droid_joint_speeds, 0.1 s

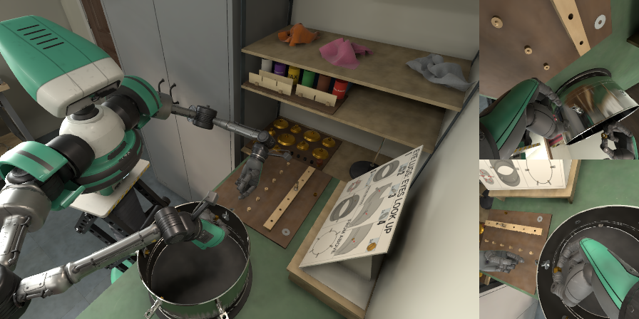R joints 94 61 -89 111 103 -58 88, 457 -85 184, -28 80 -53, 75 -16 -64, 2, tips 17 34 106, 19 57 108, 6 45 62, -10 43 56, -22 42 51. L joints 49 40 -42 81 111 -86 102, 481 81 127, -25 -97 7, -1 8 100, 18, tips 15 -24 125, 15 -70 126, 7 -43 74, -10 -40 66, -22 -39 60. Torso joints 346. Base. Camera 664 -488 833, -23 70 -68, 95 32 0

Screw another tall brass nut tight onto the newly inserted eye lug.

[-0.42, 0.37, -0.10, 0.36, -0.23, 0.97, 0.69, 1.00, 0.000, 0.000, 0.000, 0.000, 0.000, 0.000, 0.000, 0.000, 0.000, 0.000, 0.000, 0.000, 0.000, 0.000, 0.000, -0.08, -0.15, -0.07, 0.04, -0.11, 0.22, 0.07, 0.82, 0.000, 0.000, 0.000, 0.000, 0.000, 0.000, 0.000, 0.000, 0.000, 0.000, 0.000, 0.000, 0.000, 0.000, 0.000, 0.000, 0.000, 0.000, 0.00]
